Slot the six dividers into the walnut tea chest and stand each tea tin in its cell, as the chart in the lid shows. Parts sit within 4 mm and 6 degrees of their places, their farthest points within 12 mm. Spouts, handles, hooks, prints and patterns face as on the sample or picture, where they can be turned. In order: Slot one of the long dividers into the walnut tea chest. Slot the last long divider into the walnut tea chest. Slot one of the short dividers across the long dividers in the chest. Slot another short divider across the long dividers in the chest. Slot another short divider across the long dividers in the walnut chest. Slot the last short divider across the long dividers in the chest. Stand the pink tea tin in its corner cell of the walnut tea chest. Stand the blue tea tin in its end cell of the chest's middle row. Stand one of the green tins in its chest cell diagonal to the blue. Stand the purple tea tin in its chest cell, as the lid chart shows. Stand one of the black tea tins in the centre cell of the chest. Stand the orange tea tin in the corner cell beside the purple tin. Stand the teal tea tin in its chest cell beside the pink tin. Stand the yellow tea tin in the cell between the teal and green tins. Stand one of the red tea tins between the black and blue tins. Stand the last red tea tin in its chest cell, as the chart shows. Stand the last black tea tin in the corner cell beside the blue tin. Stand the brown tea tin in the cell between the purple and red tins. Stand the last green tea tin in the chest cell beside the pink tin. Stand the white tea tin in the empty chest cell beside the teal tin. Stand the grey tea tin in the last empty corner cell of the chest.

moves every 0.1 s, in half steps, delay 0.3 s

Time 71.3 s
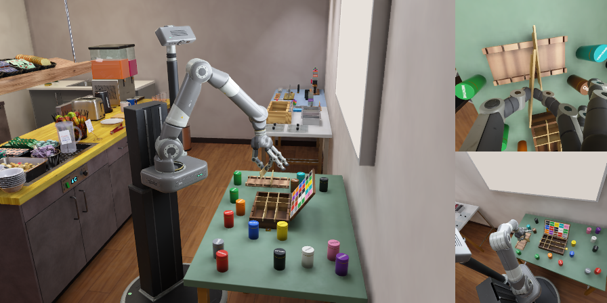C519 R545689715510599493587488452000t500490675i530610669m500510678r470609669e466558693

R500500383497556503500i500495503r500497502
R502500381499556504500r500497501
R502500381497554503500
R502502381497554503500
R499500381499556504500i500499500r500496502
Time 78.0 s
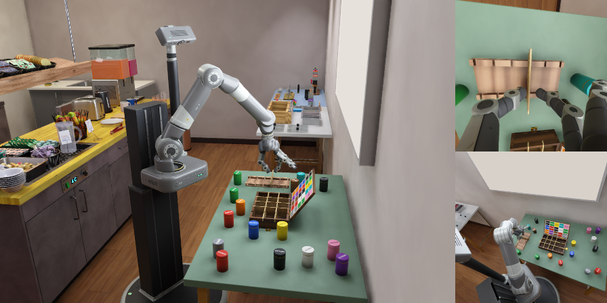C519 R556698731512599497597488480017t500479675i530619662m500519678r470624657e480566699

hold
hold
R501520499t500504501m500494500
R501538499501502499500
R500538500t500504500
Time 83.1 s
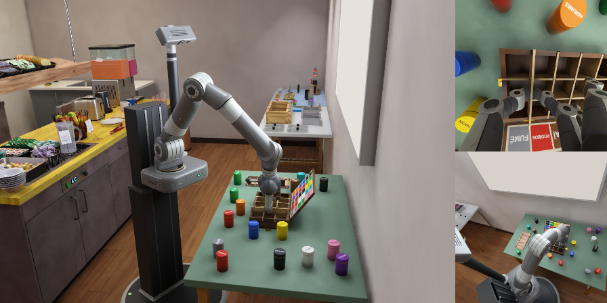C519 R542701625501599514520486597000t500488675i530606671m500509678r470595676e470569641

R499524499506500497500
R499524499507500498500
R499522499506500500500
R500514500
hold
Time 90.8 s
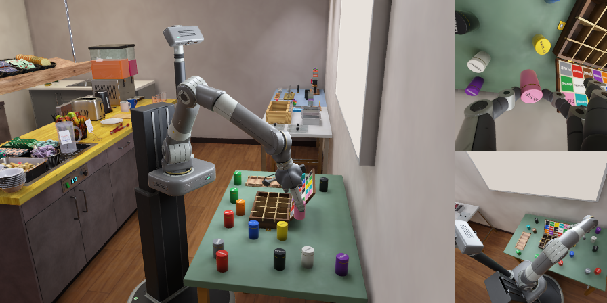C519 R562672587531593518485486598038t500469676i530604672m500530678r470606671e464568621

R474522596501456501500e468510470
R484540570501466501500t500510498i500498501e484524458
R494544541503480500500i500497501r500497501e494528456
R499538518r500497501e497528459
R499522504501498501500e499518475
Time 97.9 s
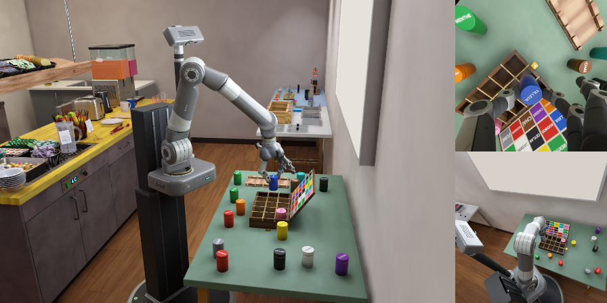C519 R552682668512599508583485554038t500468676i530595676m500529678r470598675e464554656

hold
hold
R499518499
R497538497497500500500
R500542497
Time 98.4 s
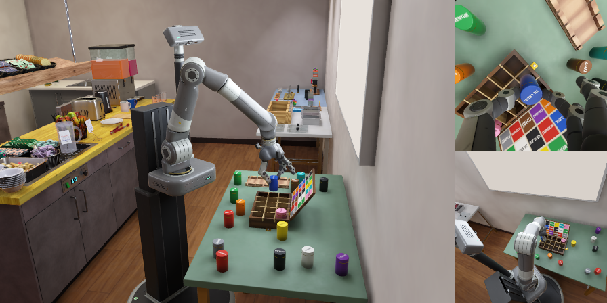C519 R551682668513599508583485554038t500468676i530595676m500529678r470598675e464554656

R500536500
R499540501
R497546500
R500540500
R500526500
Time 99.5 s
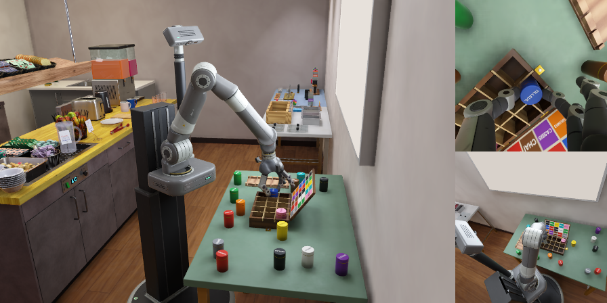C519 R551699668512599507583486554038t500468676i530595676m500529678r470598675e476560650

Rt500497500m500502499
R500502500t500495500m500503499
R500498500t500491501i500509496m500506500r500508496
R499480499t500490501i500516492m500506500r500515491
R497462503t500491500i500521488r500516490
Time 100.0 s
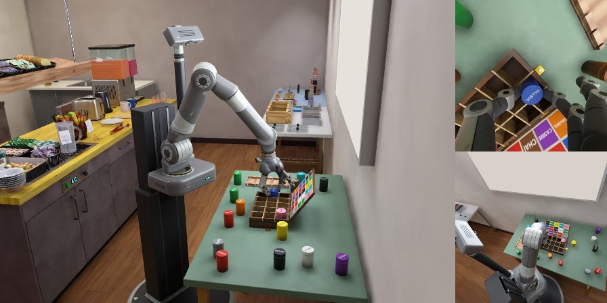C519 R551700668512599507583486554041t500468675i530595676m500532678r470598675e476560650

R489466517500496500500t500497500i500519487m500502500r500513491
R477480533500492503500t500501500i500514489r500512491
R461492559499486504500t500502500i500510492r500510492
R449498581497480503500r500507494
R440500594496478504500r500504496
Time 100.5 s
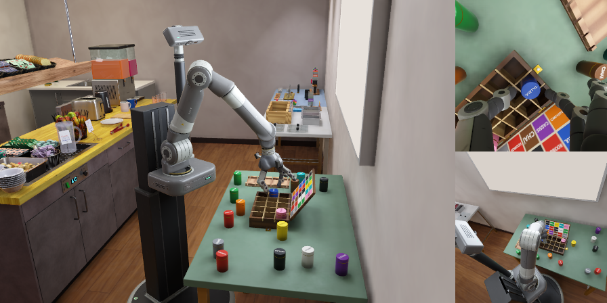C519 R549693671512599507582486556057t500458676i530616663m500538678r470615665e470557654

R437500597497478506500i500501499
R437500597497478506500r500503497
R435500598497476506500r500503497
R434500600496476504500
R435500598496478504500
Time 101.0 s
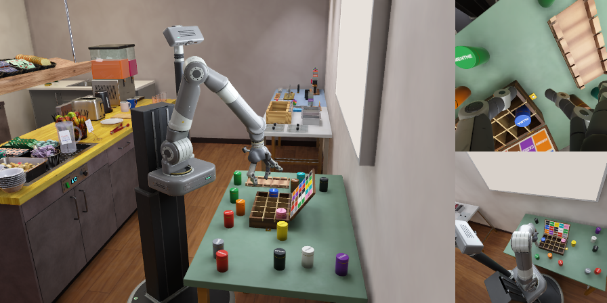C519 R534693694507600506570491571056t500459676i530624657m500538678r470621661e465553665

R437500597497478506500r500503497
R439500591499478504500
R452500575499482504500r500503497
R464502556497488503500r500503497
R481510532500492503500
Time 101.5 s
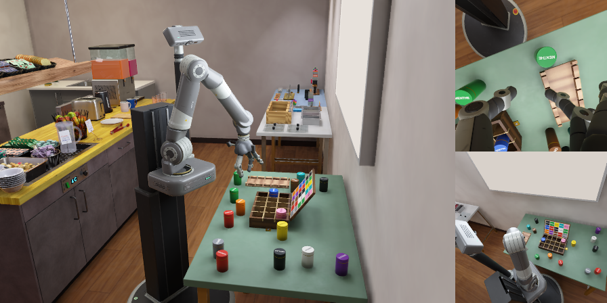C519 R516693721502600502553497585056t500459676i530624657m500538678r470620661e465553673

R492516512r500506494
R499512501
hold
hold
hold
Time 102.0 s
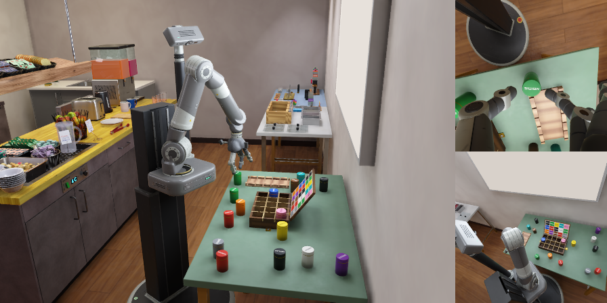C519 R509695731500600501545499589056t500459676i530624657m500538678r470618663e470555675

R501516499501500499500t500504500m500496500r500506495
R503532500500502497500t500505500
R501532501t500505500m500495500
R500524500t500505500m500495500
R499512499t500505500m500496500
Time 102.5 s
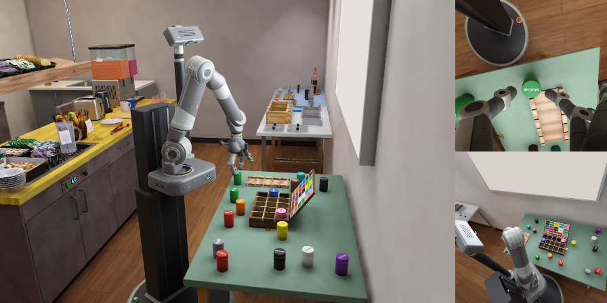C519 R510696731501600502546498589055t500460676i530624657m500538678r470620661e471555675

Rt500505500m500496500
Rt500505500m500496500
R501492499t500501500m500499500
R505466491t500503499i500498502m500494499r500499501
R511438483500498500500t500507498i500495505m500488497r500495504
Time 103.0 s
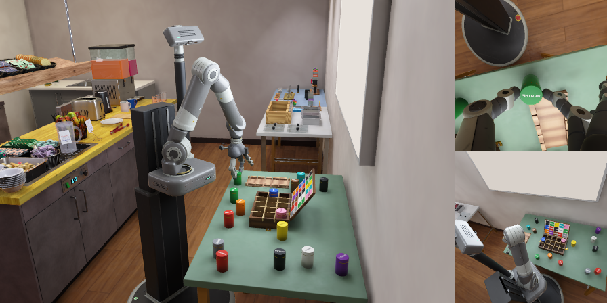C519 R510702732501600501546498589041t500467676i530624657m500531678r470625657e476557676

R523424461500496500500t500509497i500493506m500485495r500491508
R536422444500494500500t500509497i500492506
R548432428501492501500t500510497i500492506m500485496r500492506
R559456410499490501500i500492506r500492506
R570478396499490501500i500492505r500492506
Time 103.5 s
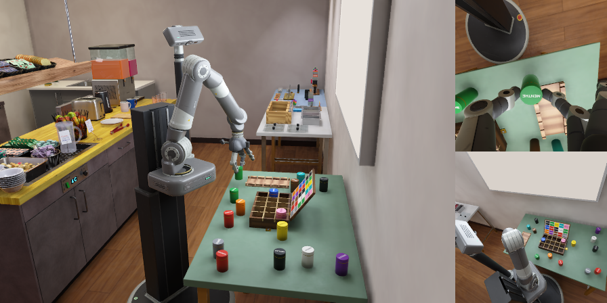C519 R514688725502600502544498590038t500468676i530619662m500529678r470619662e458551674

R573492390499490501500i500492505r500492505
R571498389500490500500i500492505r500495503
R570500390499490499500i500492505r500498501
R571500391499490499500i500492505r500496502
R573500393499490499500i500493504e544516456
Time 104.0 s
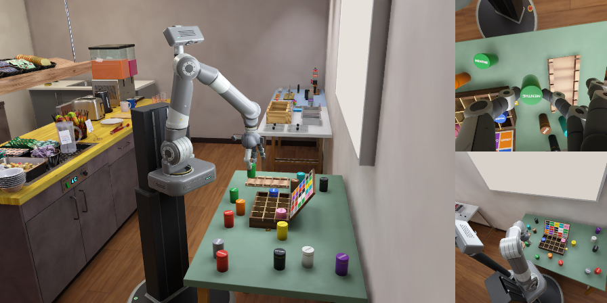C519 R531680699501600502535498593038t500468675i530607670m500529678r470607671e458551668

R571500391499488499500
R570500393497488500500r500496502
R565500402497492500500
R552500420499494499500i500499500r500496502
R535502445499494499500
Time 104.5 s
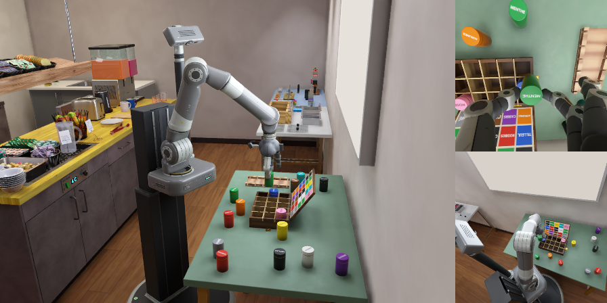C519 R549680672501600503526497596038t500468675i530598675m500529678r470603673e468555657

R518512475i500499500r500497501
R505516494i500498501r500497501
R501508501
R500502500r500497501
R500500500500500497500
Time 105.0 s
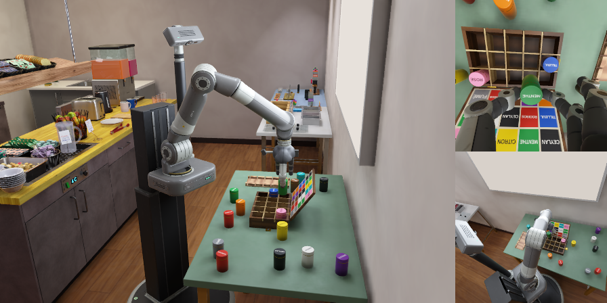C519 R561681653500600502520498598038t500468675i530597676m500529678r470598675e477561646

hold
hold
R499520501
R499538501499502501500
R500542500
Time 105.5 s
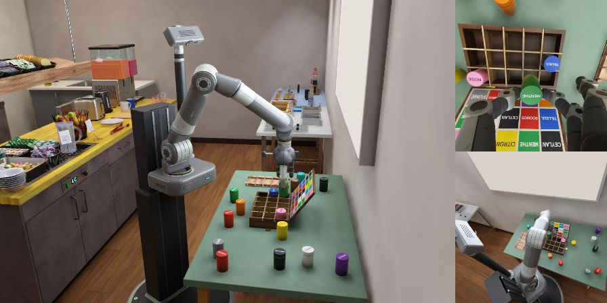C519 R561682653501600502520498598038t500468675i530595677m500529678r470594676e477561646

R501536501
R500542500
R500546500
R500540500
R500526500
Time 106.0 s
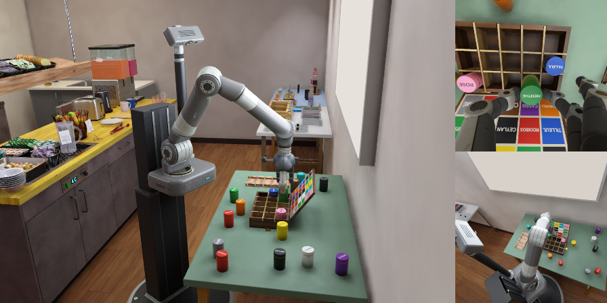C519 R561692654500600501521499598038t500468675i530595677m500529678r470594676e483565644

R497512500
hold
hold
hold
R500500500t500507498m500489497
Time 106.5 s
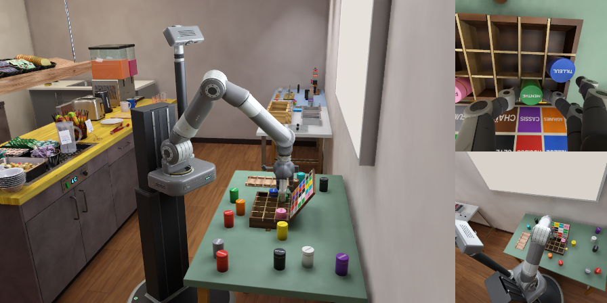C519 R561700654500600501521499598038t500468675i530595677m500529678r470594676e486567642

R500502500t500502499m500496499
Rt500499500m500501500
Rt500498500m500502500
Rt500497500m500503500
R500494500t500496500m500504500
R501470499t500493500i500515492m500506500r500514493
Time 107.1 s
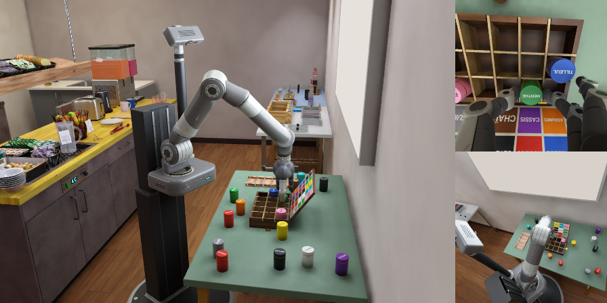C519 R561700654501600501521499598041t500467675i530595677m500531678r470594676e486567642

R501440493t500495500i500518490r500520489
R505412474501500496500i500518489r500522486
R513394451501500493500i500515490r500516489
R521386419503500491500i500513490r500512491
R529392396502502489500i500510492r500508494
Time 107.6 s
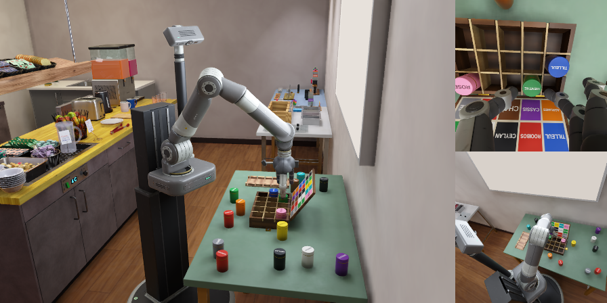C519 R562688651502600502521498598053t500461675i530610668m500537678r470611667e479563644

R533416380501502487500i500506495r500505496
R533446377501502487500
R534476376502502486500
R534496376501500484500
R533502377500500486500
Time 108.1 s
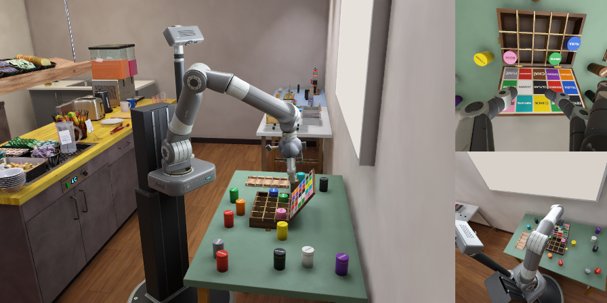C519 R569663624513599503521494598054t500460675i530624657m500538678r470624657e470560641

R531500379500502486500
R531500379499502483500
R531502379499500483500
R531502379499500483500
R533504380499500483500
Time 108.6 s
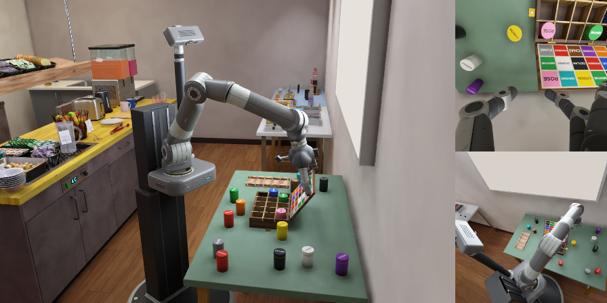C519 R579662590526596504521490597054t500460675i530625657m500538678r470625657e473569624

R533516380501500484500
R533536380499500483500
R534568381498502485500
R532592387498502485500
R528606403500500486500
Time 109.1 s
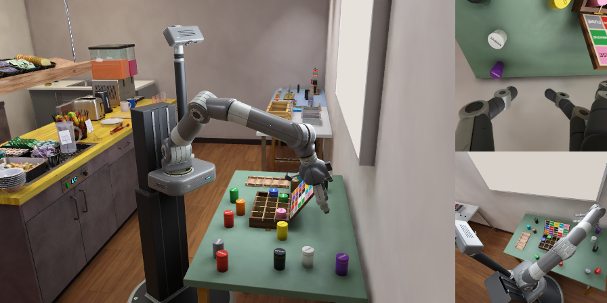C519 R588666557540592505519486597054t500460675i530625657m500538678r470625657e478588606

R521606421500500489500
R514582456498500493500
R509554484
R504524498
hold
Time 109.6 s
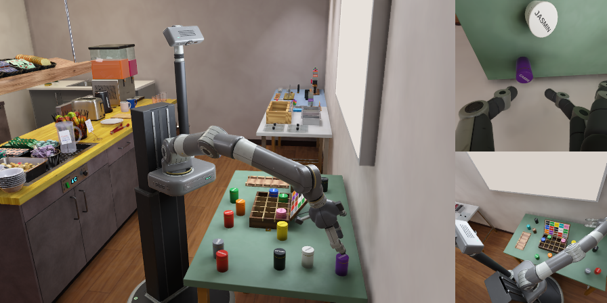C519 R594692533548587506517484597054t500460675i530624657m500538678r470625657e487617594

hold
hold
hold
R503518500499500499500t500503500m500497500
R503534500t500504500m500495500
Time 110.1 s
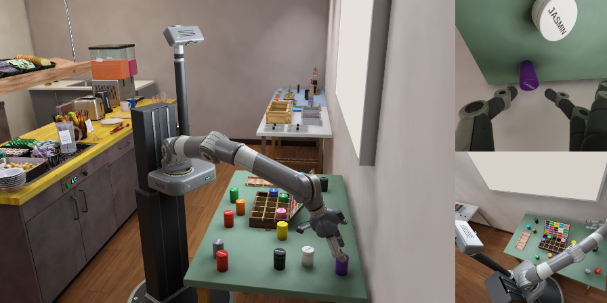C519 R594695533549587505517485597054t500460675i530624657m500538678r470625657e487618593

R501536499
R500526500t500504500m500495500
R500514500t500504500m500495500
Rt500504500m500495500
R500496500t500504500m500495500
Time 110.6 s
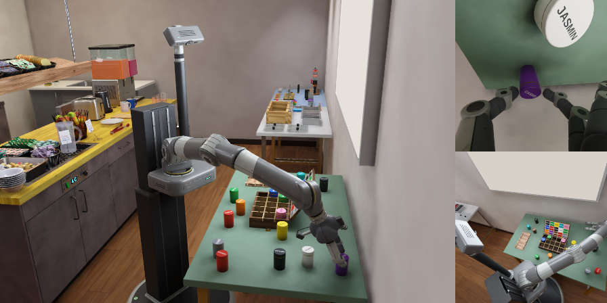C519 R595701533549587505517485597046t500464675i530624657m500533678r470625657e487621592

R497484503t500501500m500498500
R492452514500506500500t500504499i500498501m500493498r500498502
R487422529500514500500t500508498i500494505m500487496r500494505
R479414546500524500500t500509497i500492507m500485495r500492507
R474426557500528500500t500510498i500492506r500492507e446390532
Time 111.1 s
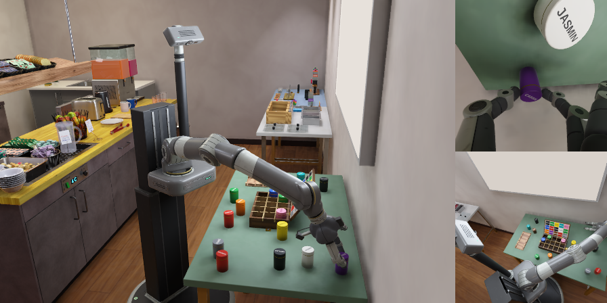C519 R594698534549587504519485597040t500466676i530624658m500530678r470624657e485617593

R471432560500530500500i500492506r500492506e443404532
R472434562501530501500t500510498i500492506r500492506e455412543
R474438563501530501500i500492505r500493505
R474442563501530501500i500492505r500492505
R474444560501530501500i500493504r500495503
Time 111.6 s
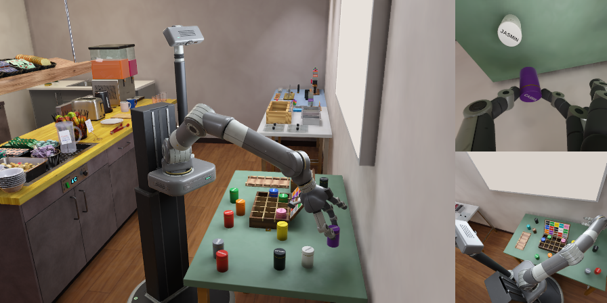C519 R587677548549587490544485589038t500467676i530613667m500528677r470613667e472588602

R470450568501534501500i500493504r500496502
R465460585501542501500i500493504r500496502
R461466595500548503500i500494503r500495502
R458480598500550503500i500496502r500495503
R458494595501550501500i500497501r500495503
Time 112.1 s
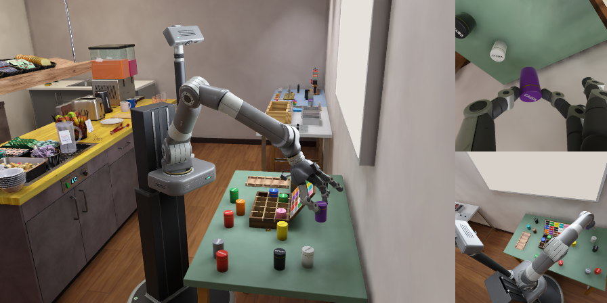C519 R579663567543587475570485570038t500467676i530602673m500528677r470605672e468566627

R459500596500550500500i500497501r500495502
R458500600500552503500i500497501r500498501
R455502606500556503500
R454502611500560503500r500498501
R452502616500562503500
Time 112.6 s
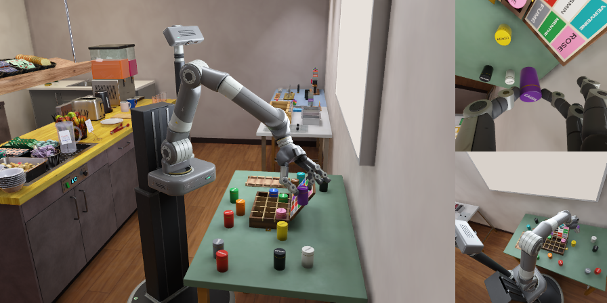C519 R567660594527587458594484529038t500467676i530596676m500528677r470597676e466555654

R452502619500562503500i500499500r500498500
R452502619502562504500r500499500
R452502619503562503500
R452510619503562503500
R452530616502562504500
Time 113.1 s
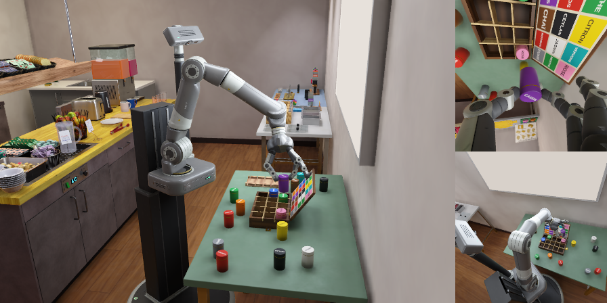C519 R553660625500587450595484473038t500467676i530594676m500528677r470595676e466553665

R454556611502560504500
R462584593503550503500
R473596567503536503500
R486578536503520503500
R495548514501508501500e531518490
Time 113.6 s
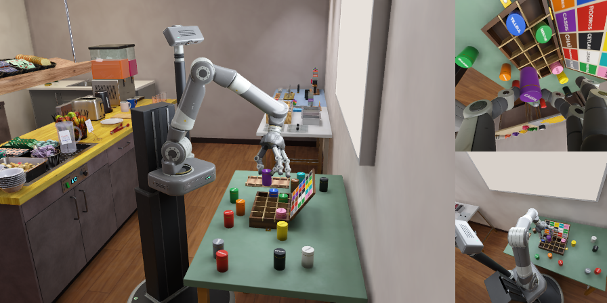C519 R540671655474587458567485427038t500467676i530594676m500528677r470595676e476557669

R497520506
R499504501
R500500500
hold
R499504499501500499500
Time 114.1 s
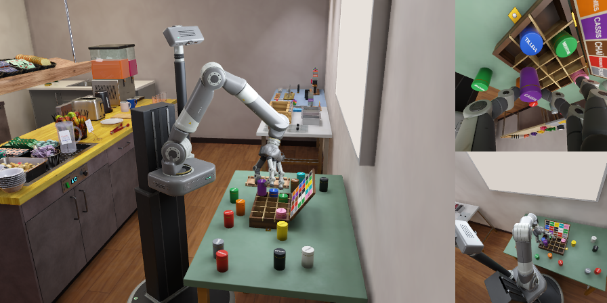C519 R538683660470587461560486421038t500467676i530594676m500528677r470595676e484561668

R497520497503500500500
R498534496503498500500
R500538497
R500536500
R500542500
R500544500
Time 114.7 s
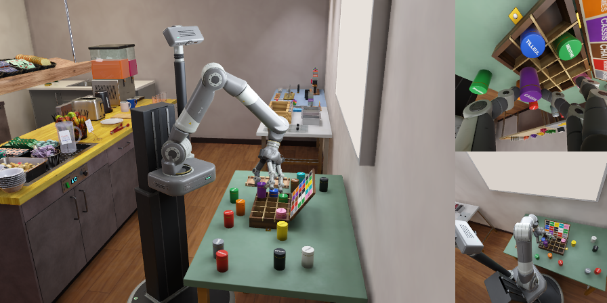C519 R537689659470588462561487422038t500467676i530594676m500528677r470595676e487563667

R500538500
R499524501
R499510501
hold
hold
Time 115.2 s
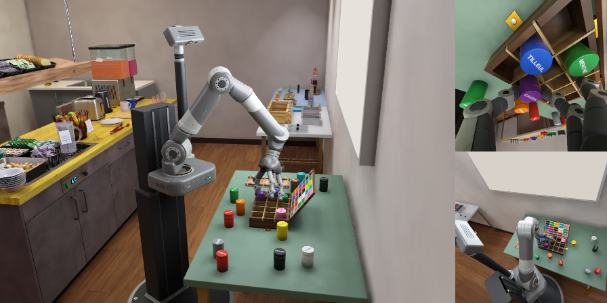C519 R537699659470588462561487422038t500467676i530594676m500528677r470595676e493567666

R500506500t500506498m500491498
Rt500501500m500498500
R501506499t500499500m500501500
R501506499t500497501m500502500
Rt500495500m500502499
